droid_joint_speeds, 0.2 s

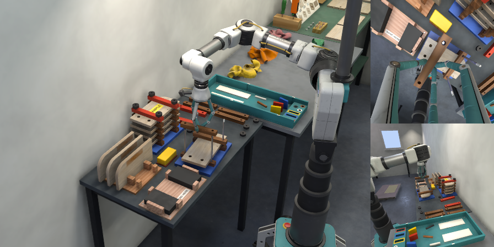R joints 103 22 -100 84 -78 83 -14, 543 25 204, 1 5 -100, -25 -97 -5, 17, tips 0 -22 198, 6 10 196, -6 10 196. Torso joints 362. Base. Camera 250 1748 1437, 17 -80 -57, -98 -20 0

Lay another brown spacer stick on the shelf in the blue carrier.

[-0.15, 0.00, -0.06, 0.02, -0.12, -0.14, 0.02, 0.99, 0.000, 0.000, 0.000, 0.000, 0.000, 0.000, 0.000, 0.000, 0.000, 0.000, 0.000, 0.000, 0.00]
